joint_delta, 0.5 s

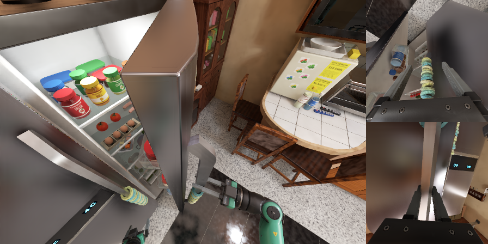R joints 25 -7 117 -98 77 111, 366 -112 1335, 64 76 -4, -76 64 -1, 24. L joints 0 -7 81 0 -46 0, 330 200 985, 48 0 -88, 0 100 0, 80. Torso joints 603. Base. Camera 272 -25 1835, 59 -20 -78, -32 -95 0

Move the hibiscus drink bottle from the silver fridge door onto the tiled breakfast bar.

R736616420520694520495 L498501500496501505500 B500500500
